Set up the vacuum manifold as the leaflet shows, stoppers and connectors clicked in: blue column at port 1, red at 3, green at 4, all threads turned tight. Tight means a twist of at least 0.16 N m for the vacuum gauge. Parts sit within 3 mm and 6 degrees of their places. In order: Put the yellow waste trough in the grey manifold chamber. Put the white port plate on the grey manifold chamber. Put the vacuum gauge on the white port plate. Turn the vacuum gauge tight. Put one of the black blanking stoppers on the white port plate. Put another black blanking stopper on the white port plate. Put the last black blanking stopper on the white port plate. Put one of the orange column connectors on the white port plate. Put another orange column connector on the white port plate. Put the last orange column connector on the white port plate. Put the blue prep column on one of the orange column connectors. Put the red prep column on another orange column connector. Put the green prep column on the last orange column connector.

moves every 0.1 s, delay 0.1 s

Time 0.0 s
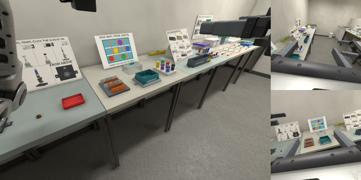C534 R548505318458508591590493542110e617556259 L501490329579507561560513421110e415543308 E511534

hold
R500498500 L500498500
R500494500e500494500 L500494500e500494500
R500489500e500488499 L500488500e500488500
R500483500e500483499 L500483500e500483500
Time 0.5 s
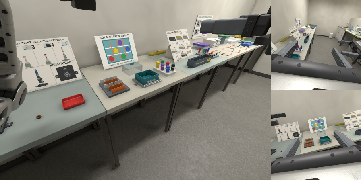C534 R548505318458508591590493542110e617555259 L501489329579507561560513421110e415543308 E511534

R500478500e500478501 L500478500e500479500
R500473500e499475504 L500474500e501475501
R500476500e499477502 L500476499e501476501
R500478500e500478500 L500478500e500478500
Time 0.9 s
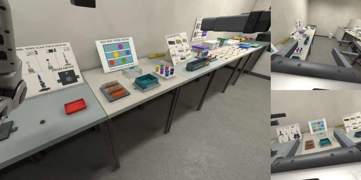C534 R548503318458507591590493542110e617556260 L501488329579507561560513421110e415543308 E511534

R500479500e500479499 L500479500e500479500
R500477500e500477500 L500477500e500478500
R500478500e500478500 L500477500e500478500
R500479500e500478500 L500478500e500478500
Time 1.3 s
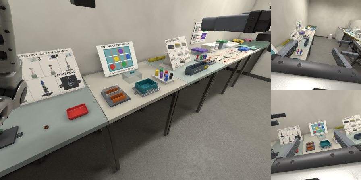C534 R548503318458508591590493542110e617554260 L501488329579507561560513421110e416542308 E511534

R500479500e500479500 L500480500e500479500
R500479500e500479500 L500480500e500480500
R500480500e500480500 L500480500e500480500
R500481500e500481500 L500480500e500481500
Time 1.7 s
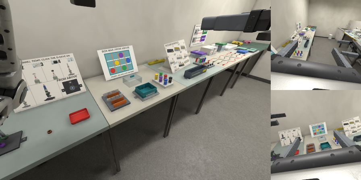C534 R548503318458508591590493542110e617555260 L501488329579507561560513421110e416543308 E511534

R500480500e500480500 L500480500e500480500
R500481500e500481499 L500481500e499480500
R500481500e500481499 L500481500e499480500
R500481500e500481499 L500481500e500481500
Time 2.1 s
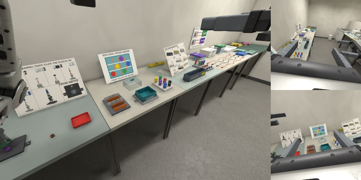C534 R548504318458508591590493542110e617554260 L501488329579507561560513421110e415542308 E511534

R500483500e501482497 L500484500e499483499
R500489500e501488496 L500489500e498488499
hold
hold
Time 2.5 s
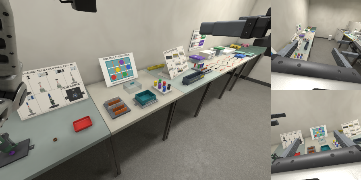C534 R548506318458508591590493542110e617556258 L501490329579507561560513421110e415543308 E511534

R500499500
hold
hold
hold
B500500494
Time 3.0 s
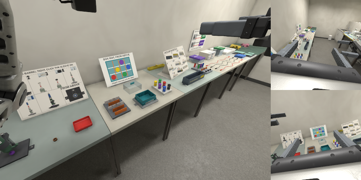C534 R548505318458508591590493542110e617556259 L501490329579507561560513421110e415543308 E511534

B500500482
B500500467
R502500499 B500500455
L502500500 B500500444
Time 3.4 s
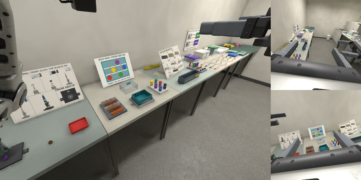C534 R548505318459508591590493542110e618556256 L501490329579507561560513421110e417543309 E511534

B500500436
B500500430
B500500427
B500500426
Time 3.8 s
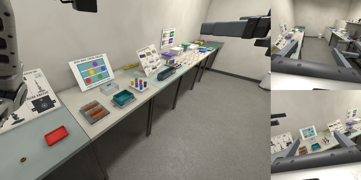C534 R548505318458508591590493542110e617556258 L501490329579507561560513421110e415543308 E511534

B500500429
B500500434
B500500442
B500500452
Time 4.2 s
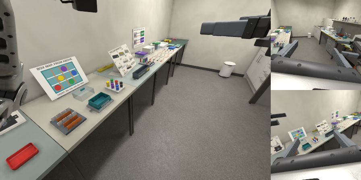C534 R548505318458508591590493542110e617556258 L501490329579507561560513421110e415543308 E511534

B500500464
L499499500 B500500477
R499500501 B500500490
L498500500 B502500499
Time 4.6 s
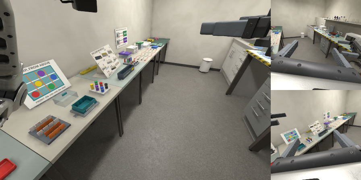C534 R548505318458507591590493542110e617556258 L501490329579507561560513421110e415543308 E511534

B507500501
B512500501
B517500500
R500500501 B521500500
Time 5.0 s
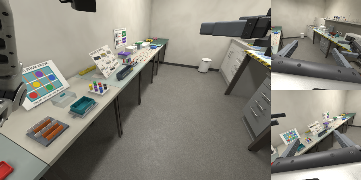C534 R548505318459507591591493542110e618556260 L501490329579507561560513421110e415543309 E511534

B526500499
B530500499
B535500500
B539500500
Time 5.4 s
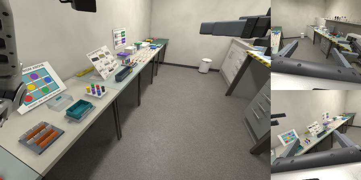C534 R548505318459507591591493542110e617556259 L501490329579507561560513421110e415543308 E511534

B543500500
B547500500
B551500500
B554500499
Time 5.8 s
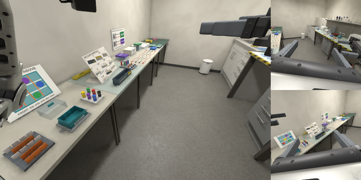C534 R548505318458507591590493542110e618556262 L501490329579507561560513421110e416543311 E511534

B557500499
B560500500
B563500500
B565500500
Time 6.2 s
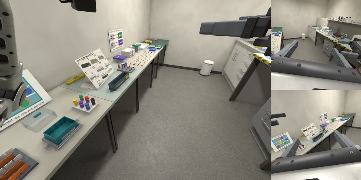C534 R548505318458507591590493542110e617556259 L501490329579507561560513421110e415543308 E511534

B568500499
B570500499
B571500500
B572500500
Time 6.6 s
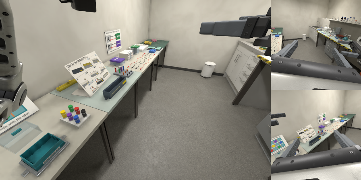C534 R548505318458508591590493542110e617556259 L501490329579507561560513421110e415543308 E511534

B573500500
B574500499
B575500499
B575500500
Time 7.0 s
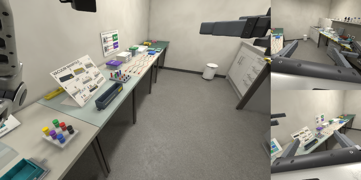C534 R548505318458508591590493542110e618556263 L501490329579507561560513421110e416543312 E511534

B575500500
B574500500
B573500499
B572500499
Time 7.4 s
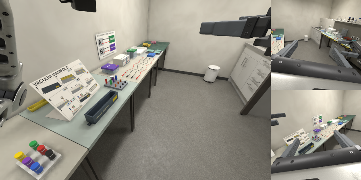C534 R548505318458508591590493542110e618556262 L501490329579507561560513421110e416543312 E511534

B570500500
B568500500
B566500500
B564500499
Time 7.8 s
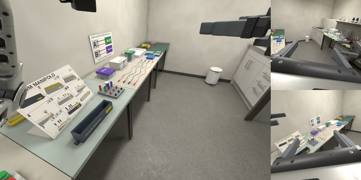C534 R548505318458508591590493542110e618556262 L501490329579507561560513421110e416543311 E511534

B562500499
B559500500
B556500500
B552500500
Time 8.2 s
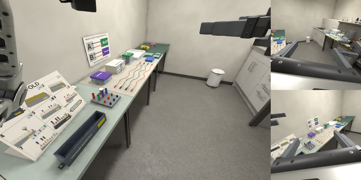C534 R548505318458508591590493542110e618556261 L501490329579507561560513421110e416543311 E511534

B548500500
B545500500
B541500499
B537500499
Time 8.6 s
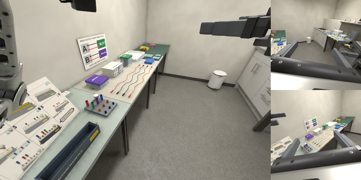C534 R548505318458508591590493542110e618556260 L501490329579507561560513421110e415543310 E511534

B532500500
B528500500
B523500500
B519500500
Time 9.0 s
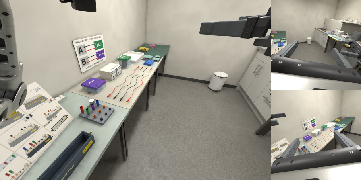C534 R548505318458508591590493542110e617556260 L501490329579507561560513421110e415543309 E511534

B514500500
B509500500
B504500500
hold
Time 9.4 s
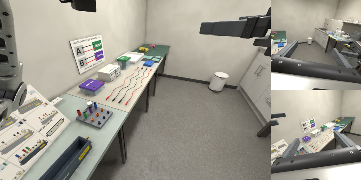C534 R548505318458508591590493542110e617556258 L501490329579507561560513421110e415543308 E511534

hold
hold
hold
B500500501
B502500506
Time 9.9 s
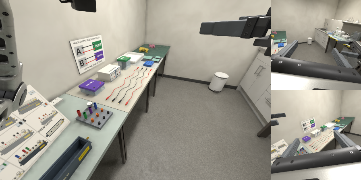C534 R548505318458508591590493542110e617556259 L501490329579507561560513421110e415543308 E511534

B504500515
B507500525
R499500501 B509500534
L499500500 B512501542
